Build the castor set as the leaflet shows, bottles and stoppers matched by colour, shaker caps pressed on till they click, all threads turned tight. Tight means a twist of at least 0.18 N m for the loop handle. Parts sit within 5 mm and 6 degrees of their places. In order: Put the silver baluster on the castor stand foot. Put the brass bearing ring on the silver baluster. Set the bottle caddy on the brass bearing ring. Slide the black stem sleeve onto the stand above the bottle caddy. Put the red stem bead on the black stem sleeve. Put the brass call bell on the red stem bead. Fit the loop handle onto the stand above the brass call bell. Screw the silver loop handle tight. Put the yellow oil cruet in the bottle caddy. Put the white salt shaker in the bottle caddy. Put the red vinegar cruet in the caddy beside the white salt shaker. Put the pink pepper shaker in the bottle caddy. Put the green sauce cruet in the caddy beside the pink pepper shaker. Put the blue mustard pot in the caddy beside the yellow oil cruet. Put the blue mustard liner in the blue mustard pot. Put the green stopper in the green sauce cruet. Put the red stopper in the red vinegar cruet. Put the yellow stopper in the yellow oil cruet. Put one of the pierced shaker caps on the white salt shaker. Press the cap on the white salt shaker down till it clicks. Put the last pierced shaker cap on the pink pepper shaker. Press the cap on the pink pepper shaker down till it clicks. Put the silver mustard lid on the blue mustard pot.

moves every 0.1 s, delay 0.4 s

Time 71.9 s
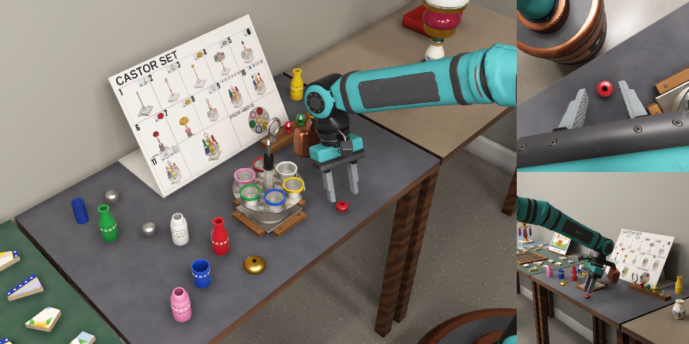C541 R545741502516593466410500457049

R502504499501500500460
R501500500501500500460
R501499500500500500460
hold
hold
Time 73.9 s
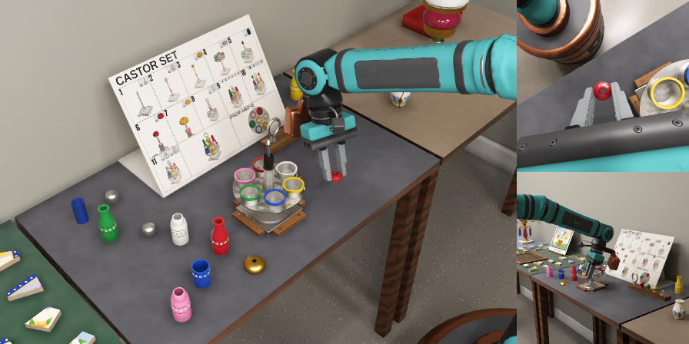C541 R536720502515593467410500457026

R448454498500501500500
R451468498
R459483498
R472498499
R485508499
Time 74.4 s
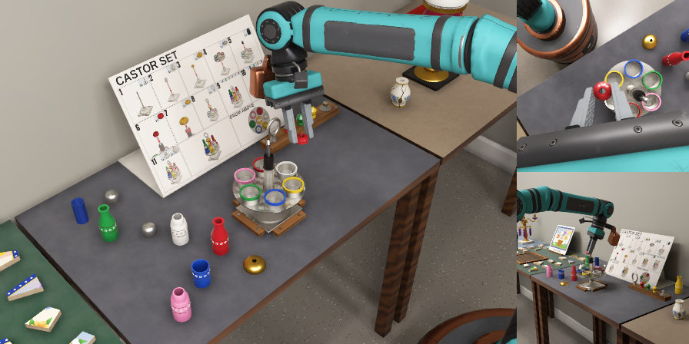C541 R515695501516593467410500457026

R494509500
hold
hold
hold
R501502499
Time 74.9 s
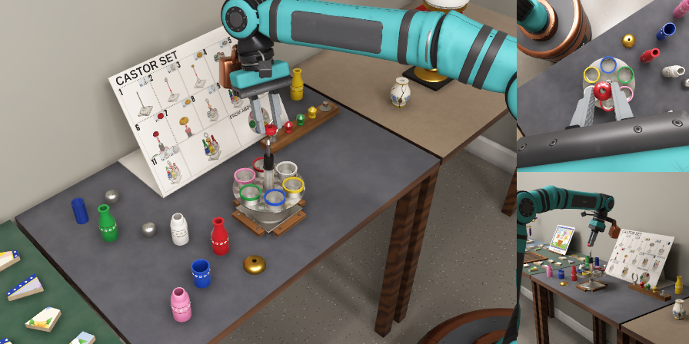C541 R503693501516593466409500458026

R500506500
R500508500
R501509500
R502511499
R502515499
R501521500
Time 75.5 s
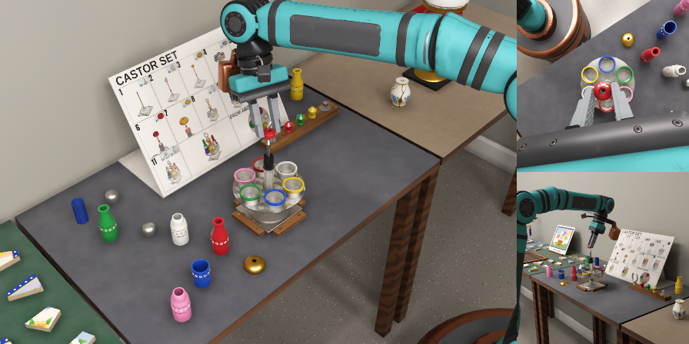C541 R503696501516593466409500458026

R501525500
R501523500
R501516499
R501507499
hold
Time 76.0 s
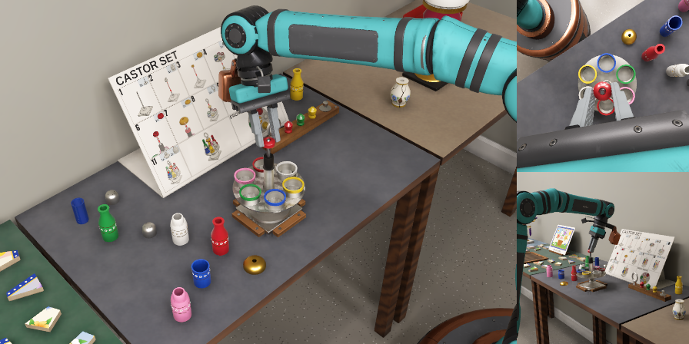C541 R503703501516593466409500458026

hold
R501499499500499500510
hold
hold
hold
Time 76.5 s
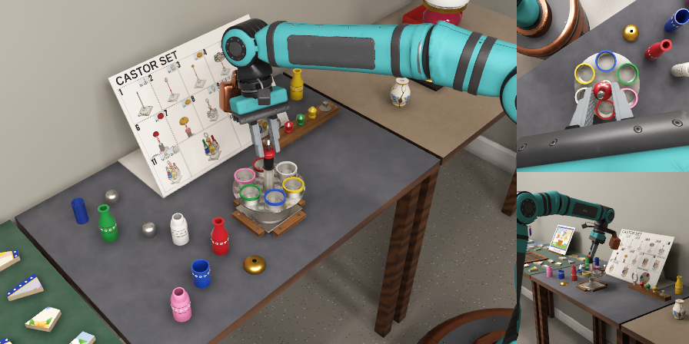C541 R503708501516593467409500458026

R502497500
R502489500
R502481499
R504478492
R507482484
R511493472
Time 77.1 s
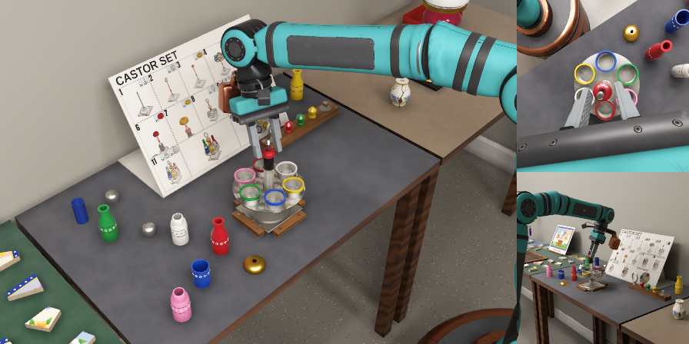C541 R503708501516593467410500457036

R513505463500500500532
R513517458501495501500
R512524457503488502500
R509533455507477505500
R507540451510467508500
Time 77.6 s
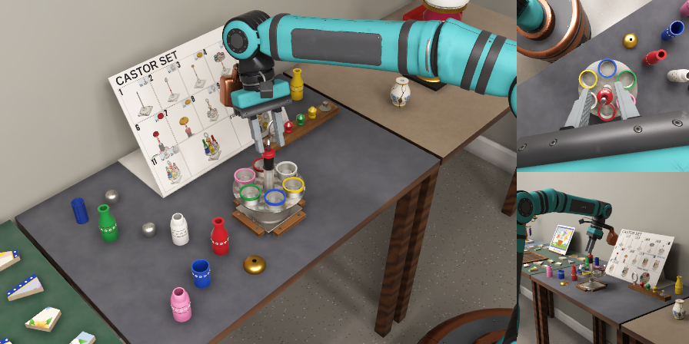C541 R505702495516593467410500457037

R502547450511458511500
R497551452511454513500
R487552460509454515500
R479550468507458515500
R473542480504466513500
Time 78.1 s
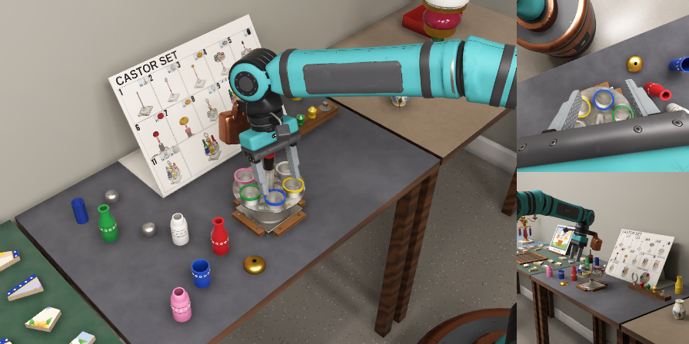C541 R509715475518596480426500433068

R471534489502474510500
R475523497501483507500
R480515500500490505500
R489506501
hold
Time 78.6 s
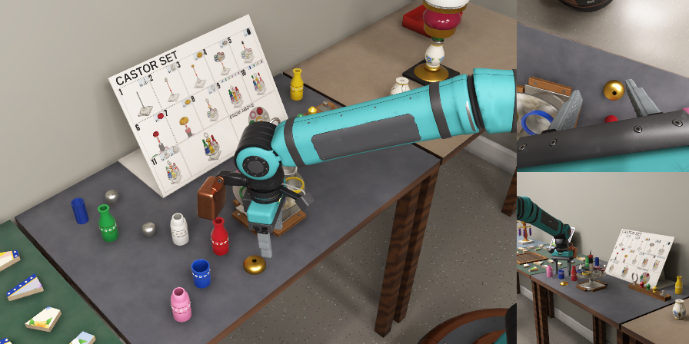C541 R501737461505600500479501402068

R500499500500500500500
hold
hold
R500509500
R500518501
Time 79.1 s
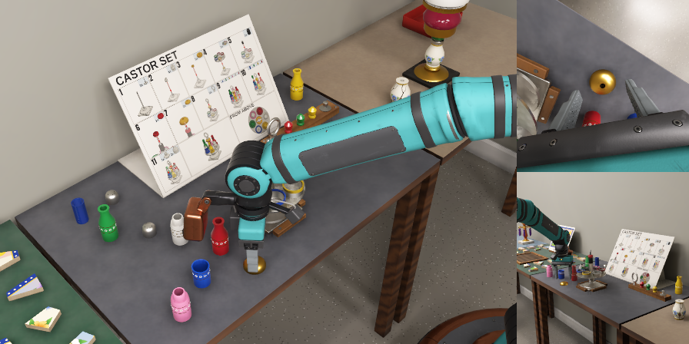C541 R494742461500600500492500400068

R500523501
R501518500
R502510499
R502503499500500501460
R501500500500500501460
R501498500500500500460
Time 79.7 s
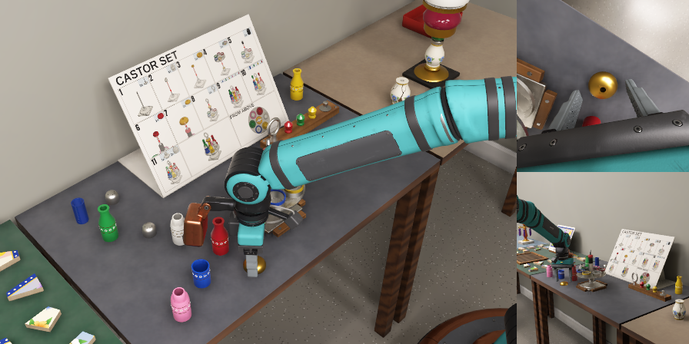C541 R494748461500600500492500400068

R501498500500500500490
R500497500500500500490
R501488500500500500490
R501476500
R502458502
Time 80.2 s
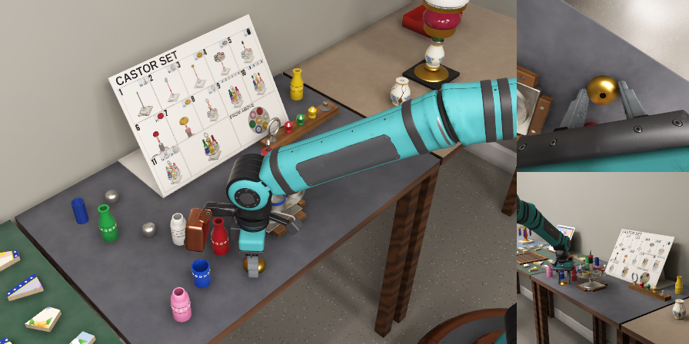C541 R494750461500600500492500400047

R502443505
R503431513
R505427522
R508428531
R509431538
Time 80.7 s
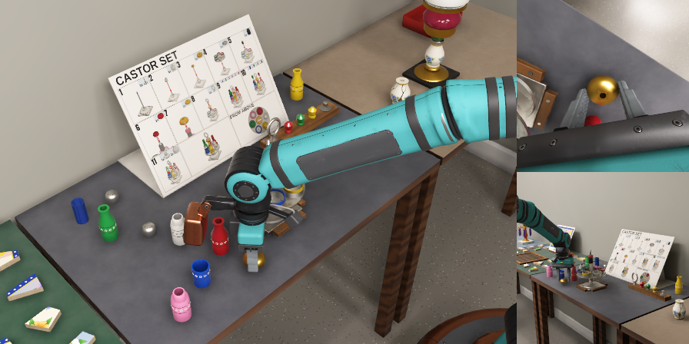C541 R494742461500600500492500400047

R511435544
R511439549
R512446553
R512455555
R512470551
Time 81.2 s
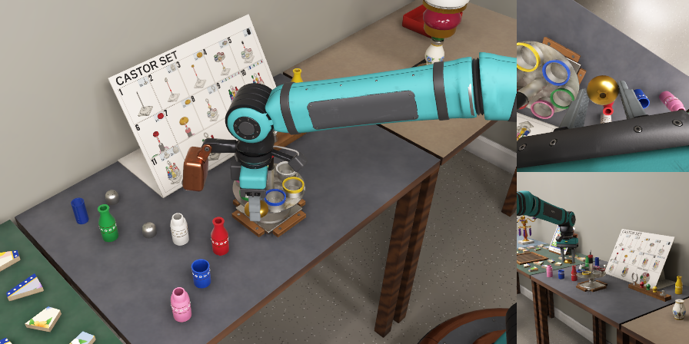C541 R497712473500600500492500400047

R510485543
R507500529
R505509516
R503509506
R502505502
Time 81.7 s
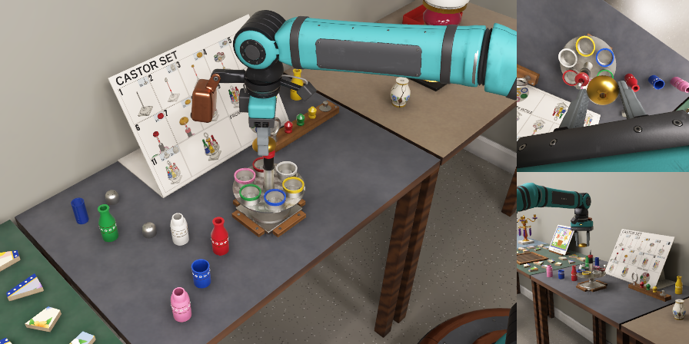C541 R502692495500600500491500400047

hold
hold
hold
R501502499
R502505499500500501500
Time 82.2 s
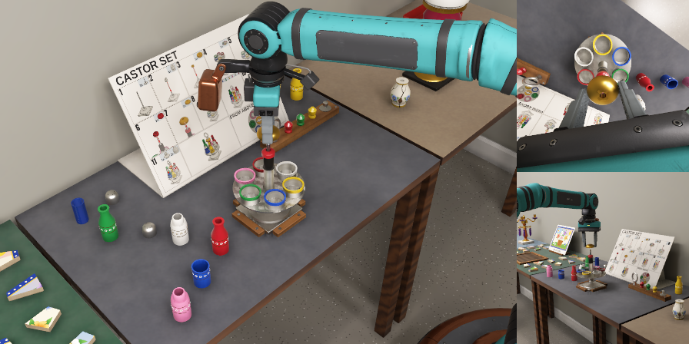C541 R503695501500600500492500400047

R502507499
R502506499
R501505499
R501507499
R501512500
R501517499
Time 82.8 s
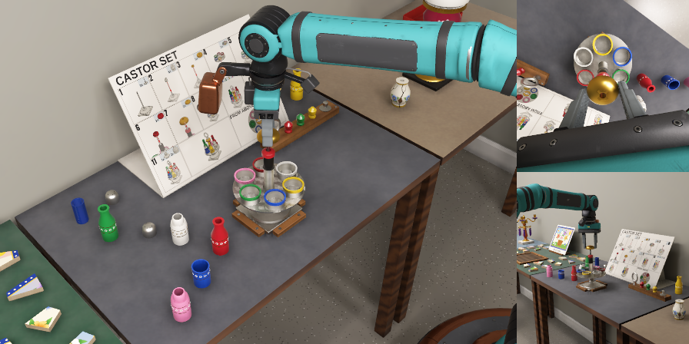C541 R503697501500600500492500400047

R501516499
R501511499
R502505499
hold
hold
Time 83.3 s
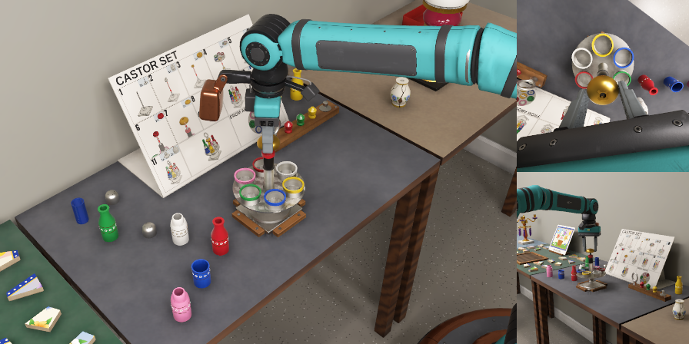C541 R503703501500600500492500400047

hold
R501498499500500500510
hold
hold
R501499500
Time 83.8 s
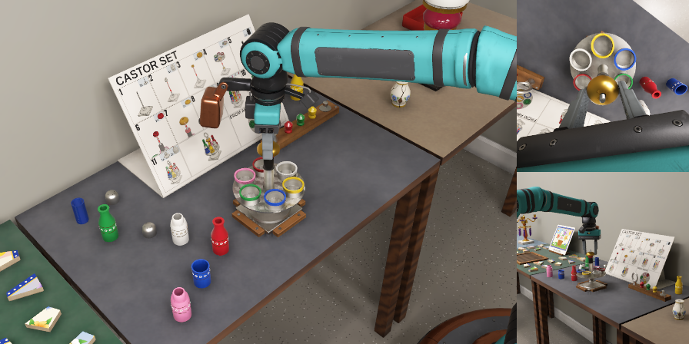C541 R503705501500600500492500400047

R502493500
R502483500
R502472501
R502467503500499500500
R502471512500497500500
R502482525500494500500
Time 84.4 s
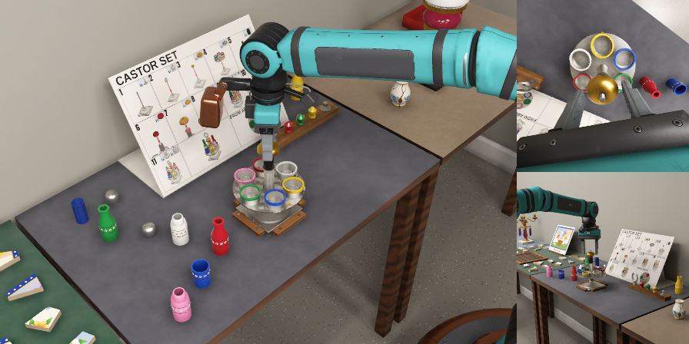C541 R503703501500600500492500400057

R503496542500488500500
R504511557500482500500
R505521566500476500472
R506528570500471500500
R506532569501468500500
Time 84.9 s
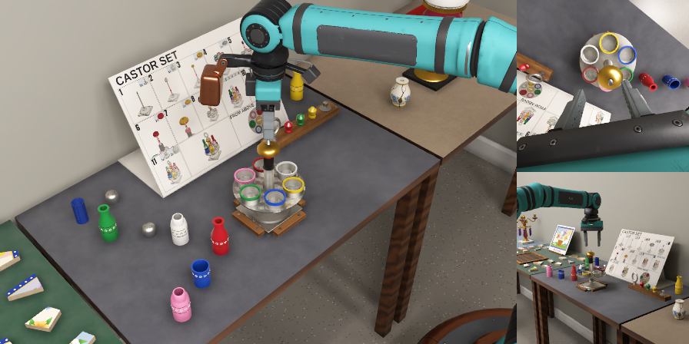C541 R503694508500600500498500400057

R505535568501467500500
R505537565501469500500
R505538563501472500500
R505535555501477500500
R504531544501483500500
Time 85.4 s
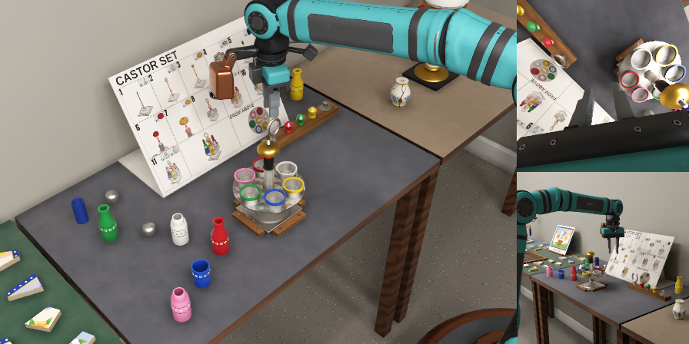C541 R505706538500600500539500408029

R503525527500489500500
R502518511
R501510500
hold
hold
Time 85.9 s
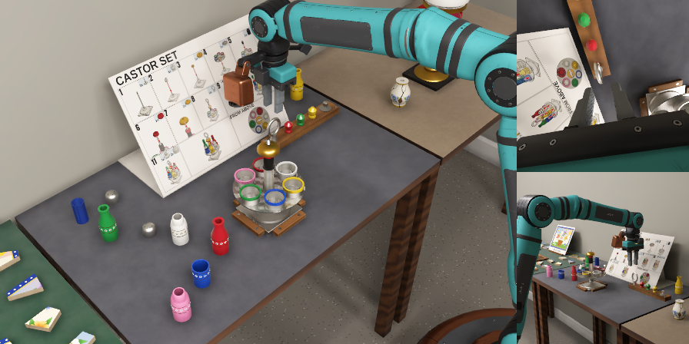C541 R507721560500600500567500426029

hold
R501510499
R501522499501501500500
R501535499
R501538500
R501532500
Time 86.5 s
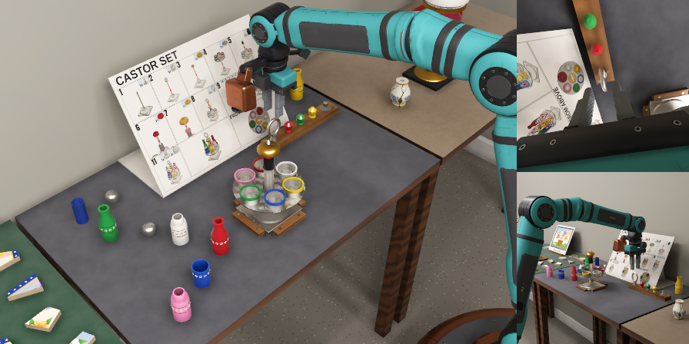C541 R507724560500600500568500427029

R501522500
R501511499
R502503499500500500471
hold
R501498500
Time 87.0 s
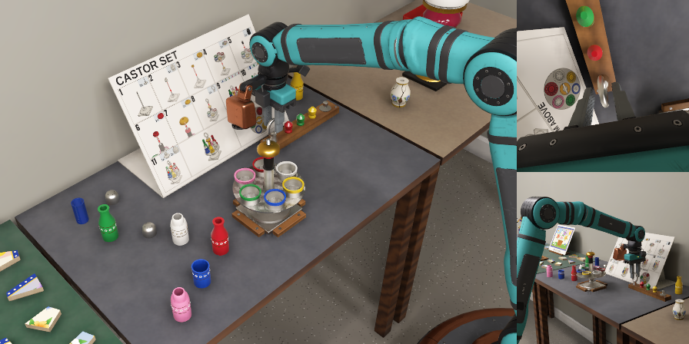C541 R507738560500600501567500426029

hold
R501497500
R501491499
R501483499
R501475499
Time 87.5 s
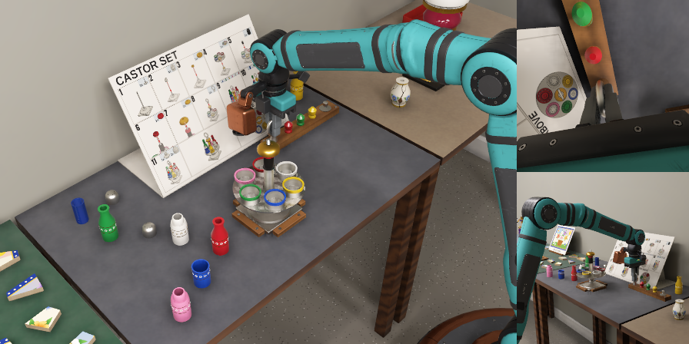C541 R507740560500600500567500426008

R501470497
R501463489500495501500
R500455478500489501500
R499448463500480500500
R499446452500473500500
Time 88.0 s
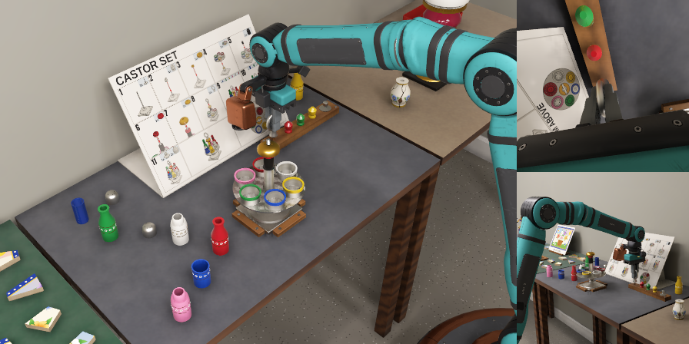C541 R507734560500600501567500426008

R498446444500466499500
R498447440500462500500
R497450437499461500500
R497453435499461500500
R498457434499463500500
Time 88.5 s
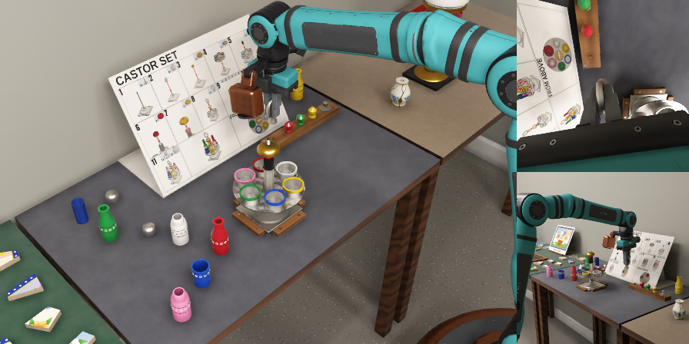C541 R506713545500600501586501449008

R498461435500466500500
R498469440500473500500
R498478448500481500500
R498492462499489499500
R499501476
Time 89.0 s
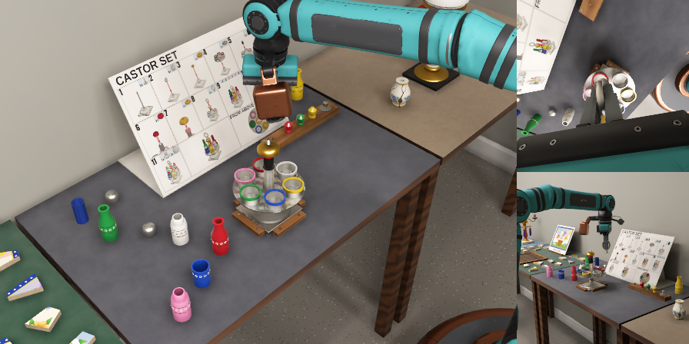C541 R504694517499600501600501504008

R500504488499498500500
hold
hold
hold
R501499500
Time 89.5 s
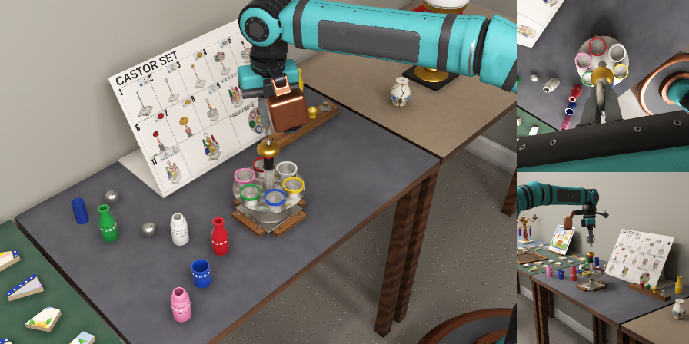C541 R503690502500600500598500522008

hold
R501502500
R502505500
R502506500
R502506500
R501504499
R501505499
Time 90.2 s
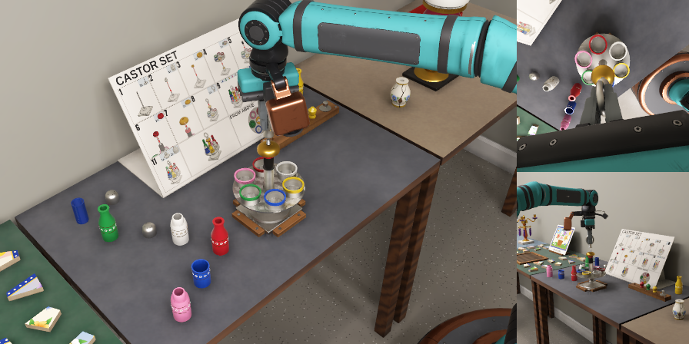C541 R503691501500600500598500522008

R501505499
R501505500500504500500
R501504500500522500500
R502501500500544500500
R502500500500561500500
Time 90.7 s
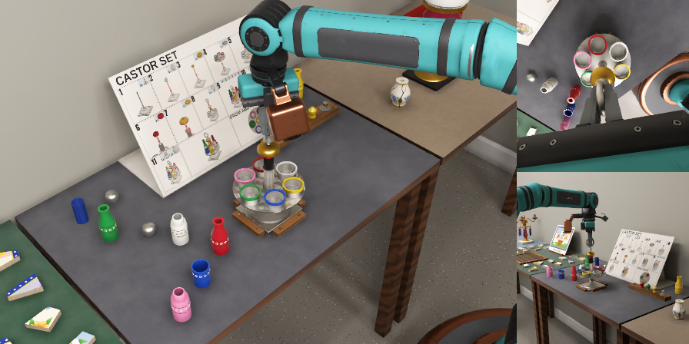C541 R503694501500600500598500522008

R502500500500568500500
R502500500500569500500
R502500500500569500500
R502500500500569501500
R502500500500569501500
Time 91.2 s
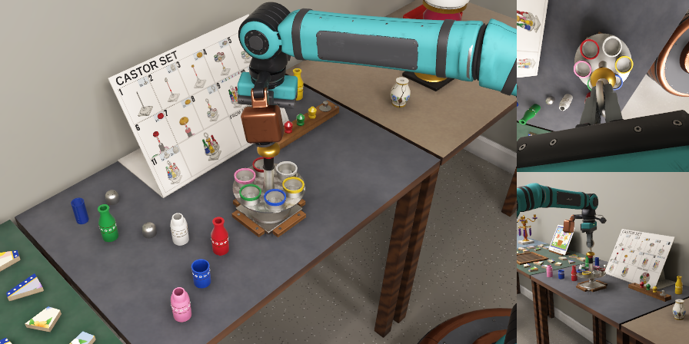C541 R503695501500600500592500462008

R502500500500569501500
R502500500500569501500
R502500500500569501500
R502500500500569501500
R502500499500568501500
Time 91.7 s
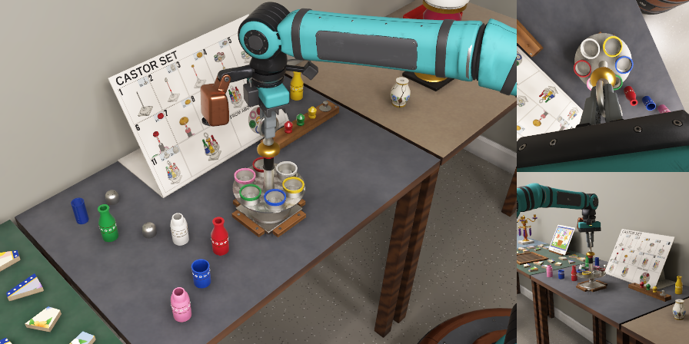C541 R503695501500600500505500400008

R502500499500568500500
R502500499500569500500
R502500499500569500500
R502500499500569500500
R502500499500569500500
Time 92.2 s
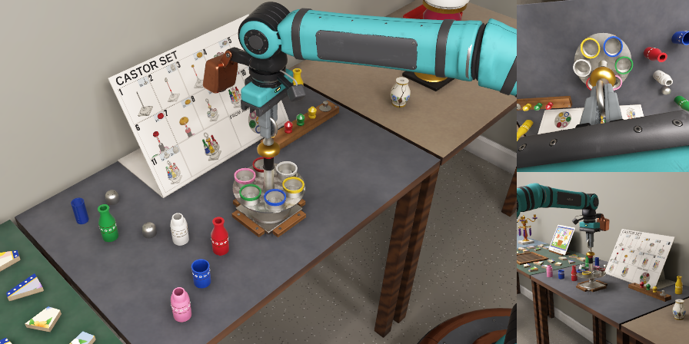C541 R503695501500600500424500435008

R502500499500569500500
R502500499500569500500
R502500499500569500500
R502500499500569500500
R502500499500569500500
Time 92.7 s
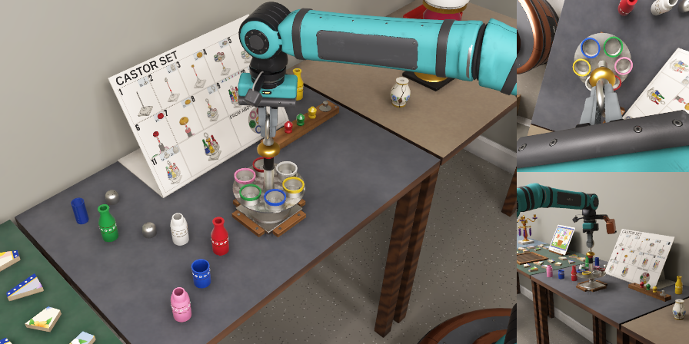C541 R503695502500600500405500531008

R502500499500568500500
R502500499500567500500
R502500499500550500500
R501500500500529500500
hold
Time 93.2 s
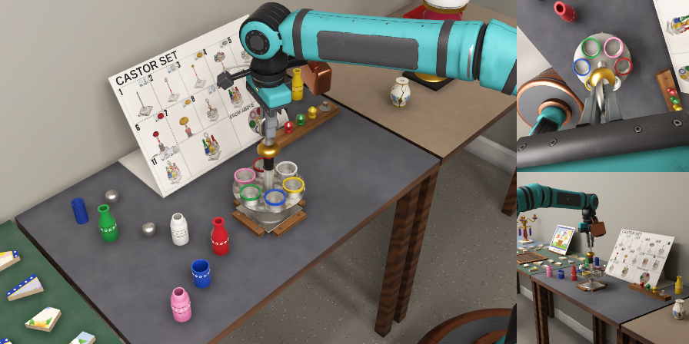C541 R503695501500600500477500597008

hold
hold
R501500500500500500540
R502500500500500500540
R502500499500500500540
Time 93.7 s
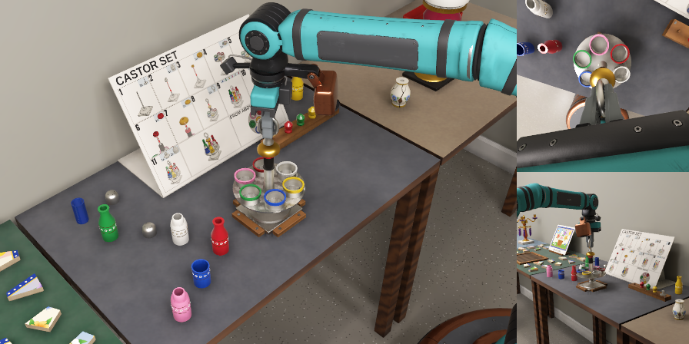C541 R503695501500600500522500598008

R502499499500500500521
R501498499500498500500
R501498500500482500500
R501498500500460500500
R501498499500442500500
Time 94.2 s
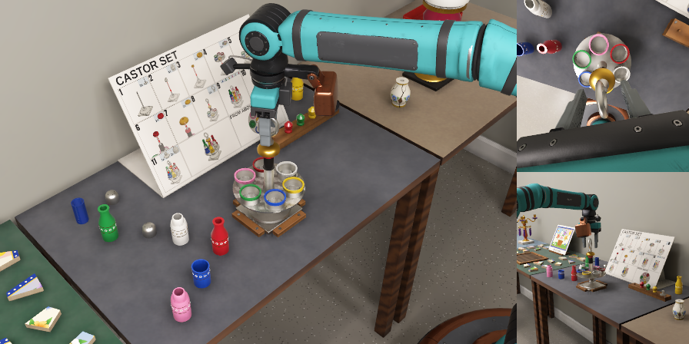C541 R503696501500600500522500598056

R501499499500434500500
R501499499500433500500
R502499500501432501500
R502498500501432501500
R502498500501432501500
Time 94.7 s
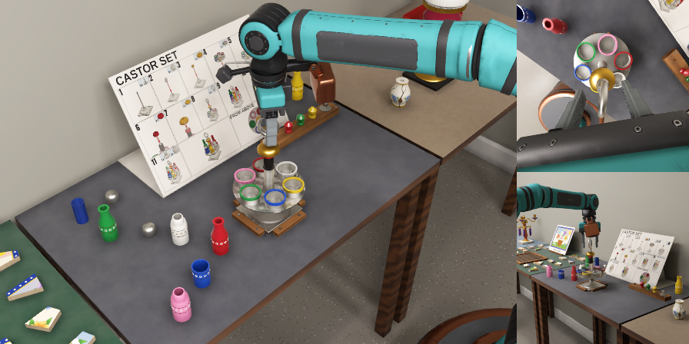C541 R503696501500600500466500594056

R501498499500433500500
R501499499500433500500
R501498499500433500500
R502498500500432500500
R502498500500432500500
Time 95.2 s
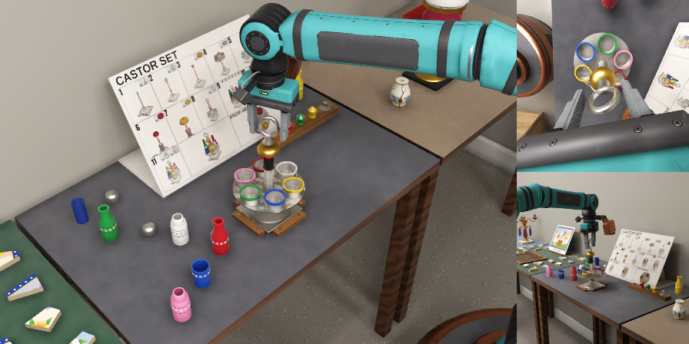C541 R503696501500600500402500520056

R501499500500433500500
R501499499500433501500
R501498499500433501500
R502498500500432501500
R501498500500433500500
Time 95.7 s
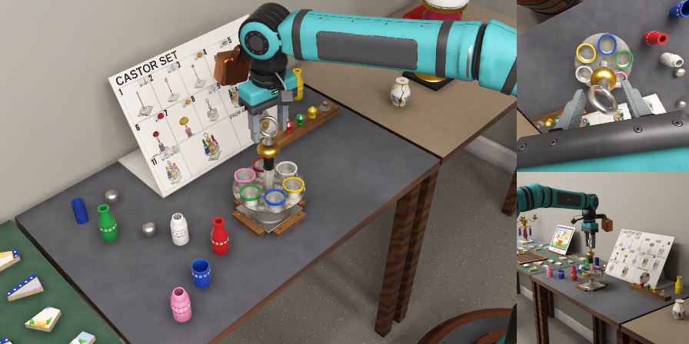C541 R503695501500600500439500421056

R501499500500433500500
R501499499500433500500
R502499500500432500500
R502498500500432500500
R501498500500432500500
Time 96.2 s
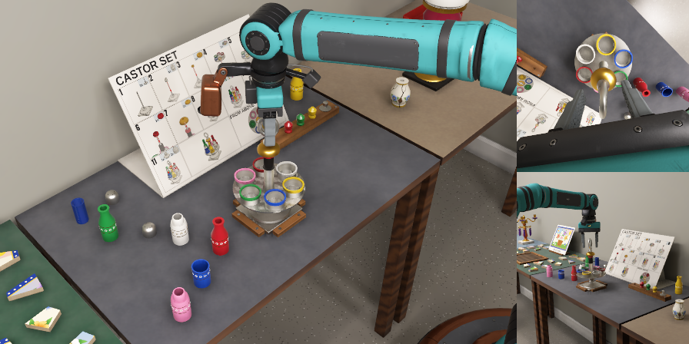C541 R503695501500600500534500406056

R501498499500433500500
R501498499500433500500
R501499499500433499500
R501499500500433499500
R501499500501433500500
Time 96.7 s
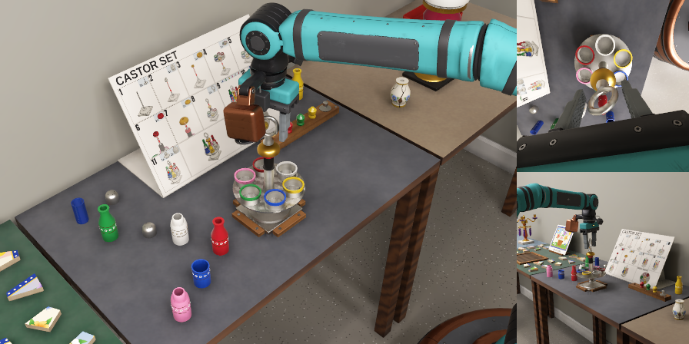C541 R503695501499600500595501470056

R501498500500439500460
R502498499500459500460
R501498499500480500460
R501499499500495500473
hold
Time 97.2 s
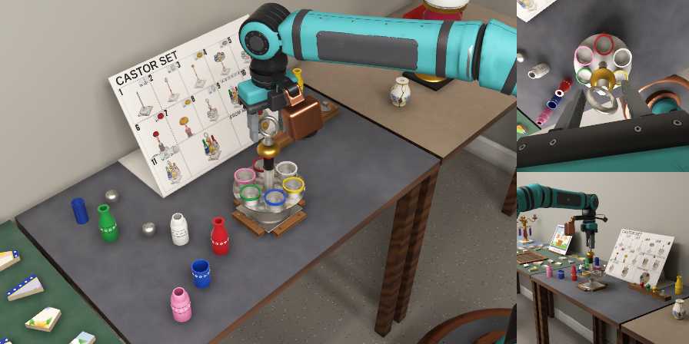C541 R503695501499600500577500564048

hold
R502499500500507500500
R502499500500527500500
R502499500500548500500
R502499500500563500500
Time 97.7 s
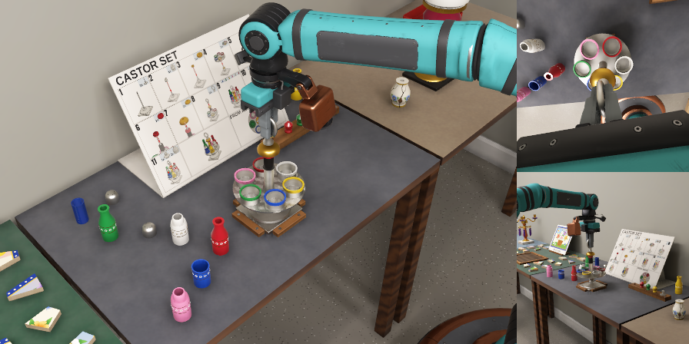C541 R503695501500600500565500576008

R502499500500567500500
R502499500500568500500
R502499500500568500500
R502499500500569500500
R502499500500569500500
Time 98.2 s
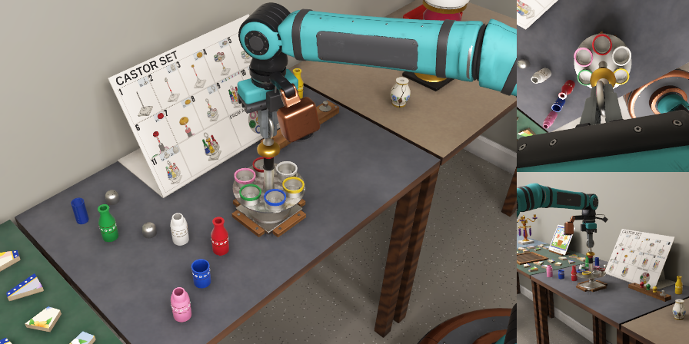C541 R503695501500600500598500521008

R502499500500568500500
R502499500500568501500
R502499500500568501500
R502499500500568500500
R502499500500568500500
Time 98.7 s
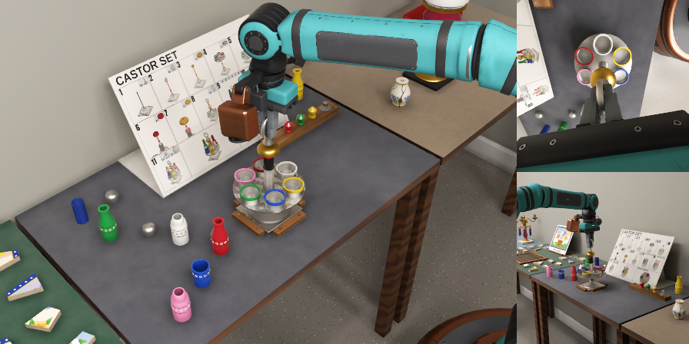C541 R503695501500600500562500422008

R502499500500568500500
R502499500500568500500
R502499499500568500500
R502499499500569500500
R502499499500569500500
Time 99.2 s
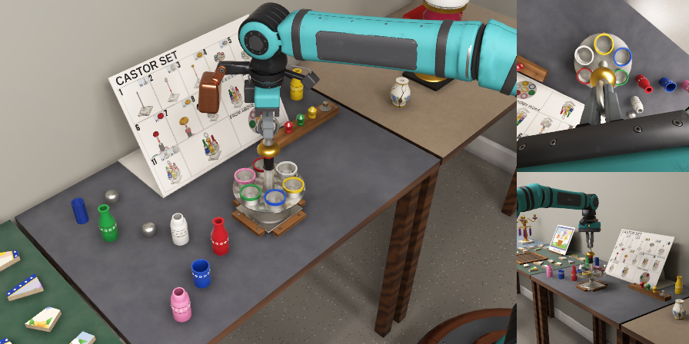C541 R503695501500600500476500403008

R502499499500568500500
R502499499500568500500
R502499499500568500500
R502499499500568500500
R502499499500568500500
